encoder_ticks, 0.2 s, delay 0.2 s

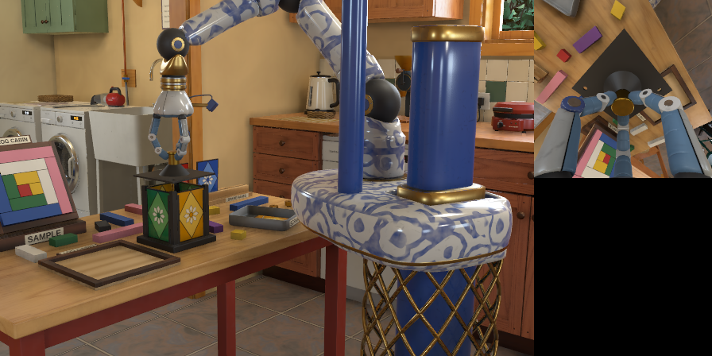R joints -22 37 55 99 -34 61 -41, 282 414 214, 0 2 -100, -64 77 1, 21, tips 0 -19 145, 16 8 144, -16 10 145. Torso joints 573. Base. Camera -1143 913 441, 87 -46 -19, -46 -89 0
1800,2468,2677,3180,1659,2741,1578,21,0,-19,145,16,8,144,-16,10,145,573,0,0,2048

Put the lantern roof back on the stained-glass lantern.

1800,2470,2674,3185,1657,2732,1579,6,0,-11,141,5,4,139,-5,2,139,573,0,0,2048
